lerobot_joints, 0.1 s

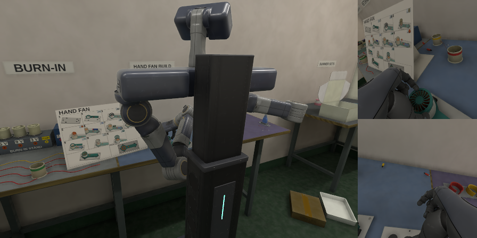R joints 105 78 -92 120 79 -50 39, 402 -324 135, 10 42 -90, 97 -26 -1, 47, tips 15 4 125, 15 89 126, 6 44 74, -10 40 66, -22 39 59. L joints -95 32 46 99 -74 -102 87, 390 -18 81, 35 -6 -94, -50 -85 -13, 33, tips 15 -13 124, 15 -77 125, 6 -45 63, -10 -43 56, -22 -42 51. Torso joints 536. Base. Camera -551 326 533, 86 -39 -32, -41 -91 1
{"right_j1.pos": 105.1, "right_j2.pos": 78.4, "right_j3.pos": -92.5, "right_j4.pos": 120.4, "right_j5.pos": 78.6, "right_j6.pos": -50.5, "right_j7.pos": 38.6, "right_grip.pos": 49, "right_thumb_x.pos": 15.2, "right_thumb_y.pos": 4.3, "right_thumb_z.pos": 124.7, "right_index_x.pos": 15.2, "right_index_y.pos": 88.9, "right_index_z.pos": 125.7, "right_middle_x.pos": 6.4, "right_middle_y.pos": 43.5, "right_middle_z.pos": 73.9, "right_ring_x.pos": -9.7, "right_ring_y.pos": 39.8, "right_ring_z.pos": 65.7, "right_little_x.pos": -21.5, "right_little_y.pos": 38.9, "right_little_z.pos": 59.4, "left_j1.pos": -95.5, "left_j2.pos": 31.9, "left_j3.pos": 45.9, "left_j4.pos": 98.7, "left_j5.pos": -74.4, "left_j6.pos": -102.1, "left_j7.pos": 87.2, "left_grip.pos": 34, "left_thumb_x.pos": 15.3, "left_thumb_y.pos": -13.1, "left_thumb_z.pos": 124.2, "left_index_x.pos": 15.1, "left_index_y.pos": -76.7, "left_index_z.pos": 125.4, "left_middle_x.pos": 6.2, "left_middle_y.pos": -44.8, "left_middle_z.pos": 62.6, "left_ring_x.pos": -9.9, "left_ring_y.pos": -43.1, "left_ring_z.pos": 55.6, "left_little_x.pos": -21.9, "left_little_y.pos": -42.1, "left_little_z.pos": 51.1, "t1.pos": 535.7, "forward.pos": 0.0, "left.pos": 0.0, "turn_left.pos": 0.0}

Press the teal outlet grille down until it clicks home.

{"right_j1.pos": 105.1, "right_j2.pos": 78.4, "right_j3.pos": -92.4, "right_j4.pos": 120.4, "right_j5.pos": 78.6, "right_j6.pos": -50.5, "right_j7.pos": 38.6, "right_grip.pos": 49, "right_thumb_x.pos": 15.2, "right_thumb_y.pos": 4.0, "right_thumb_z.pos": 124.7, "right_index_x.pos": 15.2, "right_index_y.pos": 89.1, "right_index_z.pos": 125.7, "right_middle_x.pos": 6.4, "right_middle_y.pos": 43.7, "right_middle_z.pos": 73.5, "right_ring_x.pos": -9.7, "right_ring_y.pos": 39.9, "right_ring_z.pos": 65.8, "right_little_x.pos": -21.4, "right_little_y.pos": 38.9, "right_little_z.pos": 59.4, "left_j1.pos": -95.3, "left_j2.pos": 32.2, "left_j3.pos": 45.8, "left_j4.pos": 98.8, "left_j5.pos": -74.5, "left_j6.pos": -102.3, "left_j7.pos": 86.8, "left_grip.pos": 40, "left_thumb_x.pos": 15.3, "left_thumb_y.pos": -8.1, "left_thumb_z.pos": 124.2, "left_index_x.pos": 15.1, "left_index_y.pos": -80.8, "left_index_z.pos": 125.4, "left_middle_x.pos": 6.2, "left_middle_y.pos": -44.8, "left_middle_z.pos": 62.5, "left_ring_x.pos": -10.2, "left_ring_y.pos": -42.5, "left_ring_z.pos": 55.7, "left_little_x.pos": -21.5, "left_little_y.pos": -42.1, "left_little_z.pos": 51.3, "t1.pos": 535.7, "forward.pos": 0.0, "left.pos": -0.1, "turn_left.pos": 0.0}
